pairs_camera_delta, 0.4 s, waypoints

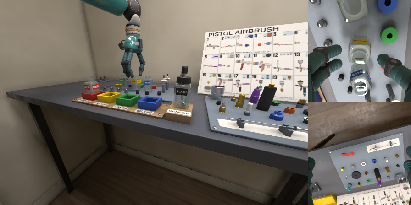R 245 -149 4, 0 94 35, -83 -20 53, 126, tips 0 -75 146, 12 74 147, -12 74 147. L -86 -134 472, 0 94 34, 54 -29 79, 51, tips 0 35 146, 12 -33 147, -12 -33 147. Base. Head 34 20. Camera 121, 0 -94 -35

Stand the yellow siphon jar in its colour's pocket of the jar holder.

R: position x=+0 y=+0 z=+0 | L: position x=+0 y=+21 z=+7 rotation rx=+0.0 ry=-0.1 rz=+0.0 grip=-16 thumb thumb_x=+0 thumb_y=-9 thumb_z=+0 index index_x=+0 index_y=+9 index_z=+0 middle middle_x=+0 middle_y=+9 middle_z=+0 | base forward=+0 left=+0 turn_left=+0.0
